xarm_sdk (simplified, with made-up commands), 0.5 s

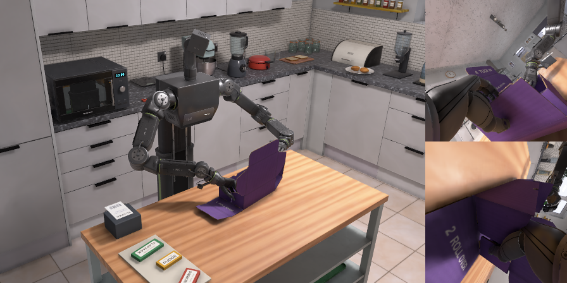R 540 -105 39, 83 -1 -56, -9 99 -14, 0, tips 12 33 104, 17 43 105, 2 41 104, -10 40 102, -24 39 92. L 496 176 128, 30 -68 -67, -27 62 -74, 46, tips 11 -8 104, 18 -67 105, 3 -67 105, -11 -68 102, -23 -70 92. Base. Camera 1777 -1238 1107, -71 57 -42, 62 78 1
right.set_servo_cartesian([540.3, -105.2, 38.5, -165.9, 54.8, -163.4])
right.set_gripper_position(0)
right.move_thumb(12.0, 33.0, 104.0)
right.move_index(16.7, 43.2, 105.4)
right.move_middle(1.6, 41.1, 104.3)
right.move_ring(-10.2, 40.2, 101.7)
right.move_little(-23.6, 39.5, 91.9)
left.set_servo_cartesian([495.7, 175.9, 128.0, -132.3, 0.2, -156.1])
left.set_gripper_position(488)
left.move_thumb(11.3, -8.1, 104.3)
left.move_index(17.9, -66.9, 105.1)
left.move_middle(3.5, -67.2, 105.0)
left.move_ring(-10.6, -67.6, 102.2)
left.move_little(-23.2, -69.5, 92.0)
base.move(0.0, 0.0, 0.0)

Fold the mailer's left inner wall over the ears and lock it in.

right.set_servo_cartesian([540.9, -107.1, 32.3, -165.9, 54.7, -163.6])
right.move_thumb(19.1, 67.5, 82.3)
right.move_index(16.2, 20.3, 92.5)
right.move_middle(3.7, 33.1, 100.7)
right.move_ring(-10.0, 39.1, 101.3)
right.move_little(-23.5, 39.5, 91.9)
left.set_servo_cartesian([498.0, 120.9, 152.2, -132.8, 0.0, -158.6])
left.set_gripper_position(588)
left.move_thumb(14.2, -4.6, 104.2)
left.move_index(18.0, -72.0, 105.1)
left.move_middle(3.4, -73.0, 105.0)
left.move_ring(-10.6, -73.5, 102.2)
left.move_little(-23.2, -74.0, 91.9)
